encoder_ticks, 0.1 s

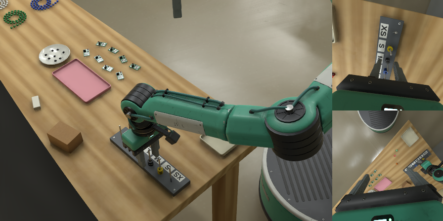R joints 106 13 -88 85 -75 97 -107, 577 28 346, 0 0 -100, 0 100 0, 110. L joints 80 39 -96 76 86 -76 -15, 690 283 41, 1 -1 -100, 80 60 0, 36. Torso joints 596. Camera 640 1118 1104, -1 -68 -73, -99 9 -7
3260,2195,1043,3016,1200,3146,834,110,2964,2493,954,2912,3021,1186,1876,36,596

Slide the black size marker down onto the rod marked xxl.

3259,2195,1043,3016,1200,3146,834,110,2953,2497,955,2909,3021,1193,1872,36,596
